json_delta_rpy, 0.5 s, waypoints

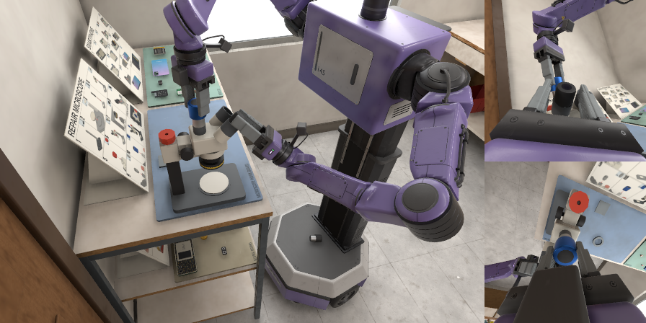R 520 -58 1156, 0 0 -100, 28 -96 0, 42. L 429 -5 1118, 54 -64 55, -55 -76 -35, 52. Base. Camera 739 575 1607, -34 -63 -70, -88 48 0

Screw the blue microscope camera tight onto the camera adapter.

{"right": {"position": {"x": 0.3, "y": 0.0, "z": 0.0}, "rotation": {"roll": 0.0, "pitch": 0.1, "yaw": -76.2}, "grip": 0.39}, "left": {"position": {"x": 0.1, "y": 0.1, "z": 0.0}}}
